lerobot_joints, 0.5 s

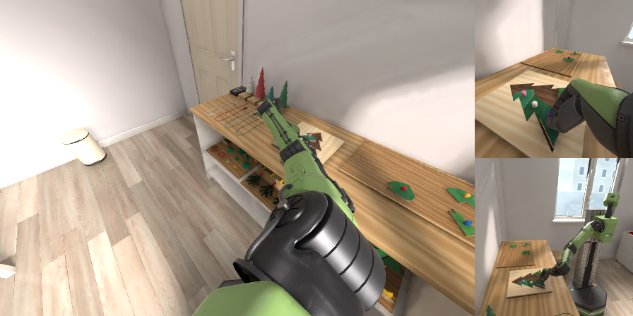R joints 32 56 52 -112 145, 321 -729 54, 0 -49 -87, -100 -3 2, 2, tips 16 35 124, 16 60 125, 6 45 63, -10 43 56. Torso joints 645. Base. Head -49 46. Camera 103 -61 562, 46 -52 -72, -75 -66 0
{"j1.pos": 31.6, "j2.pos": 56.3, "j3.pos": 51.5, "j4.pos": -112.3, "j5.pos": 144.6, "grip.pos": 2, "thumb_x.pos": 15.9, "thumb_y.pos": 35.1, "thumb_z.pos": 124.4, "index_x.pos": 16.1, "index_y.pos": 59.5, "index_z.pos": 125.4, "middle_x.pos": 6.5, "middle_y.pos": 44.7, "middle_z.pos": 63.1, "ring_x.pos": -10.1, "ring_y.pos": 43.2, "ring_z.pos": 55.5, "t1.pos": 645.4, "forward.pos": 0.0, "left.pos": 0.0, "turn_left.pos": 0.0, "pan.pos": -48.6, "tilt.pos": 45.8}

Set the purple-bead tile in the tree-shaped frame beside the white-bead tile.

{"j1.pos": 31.6, "j2.pos": 55.7, "j3.pos": 50.4, "j4.pos": -111.1, "j5.pos": 145.1, "grip.pos": 0, "thumb_x.pos": 17.3, "thumb_y.pos": 49.2, "thumb_z.pos": 119.9, "index_x.pos": 18.2, "index_y.pos": 45.7, "index_z.pos": 120.6, "middle_x.pos": 6.5, "middle_y.pos": 44.8, "middle_z.pos": 63.1, "ring_x.pos": -10.0, "ring_y.pos": 42.5, "ring_z.pos": 56.2, "t1.pos": 645.4, "forward.pos": 0.0, "left.pos": 0.0, "turn_left.pos": 0.0, "pan.pos": -48.6, "tilt.pos": 45.8}
